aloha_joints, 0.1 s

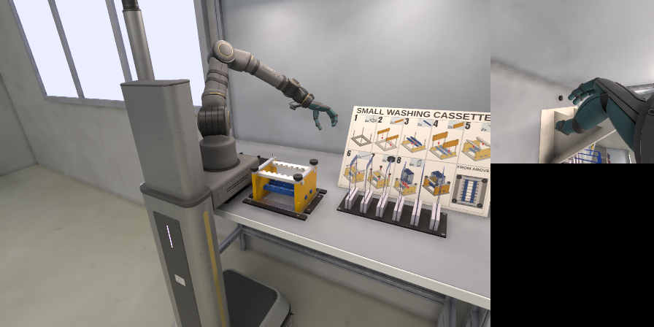R joints -33 36 -60 110 -30 24 50, 462 -255 161, -24 -40 -88, 69 -71 13, 45, tips 12 10 105, 18 68 105, 3 68 105. Torso joints 569. Base. Camera -640 -627 502, 74 54 -40, 56 -82 -8
[-0.574, 0.632, -1.052, 1.913, -0.529, 0.414, 0.867, 0.56, 0.012, 0.010, 0.105, 0.018, 0.068, 0.105, 0.003, 0.068, 0.105, 0.569, 0.000, 0.000, 0.000]

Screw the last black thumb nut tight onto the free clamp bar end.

[-0.365, 0.817, -0.926, 1.798, -0.472, 0.298, 0.877, 0.56, 0.012, 0.010, 0.105, 0.018, 0.068, 0.105, 0.003, 0.068, 0.105, 0.569, 0.000, 0.000, 0.000]
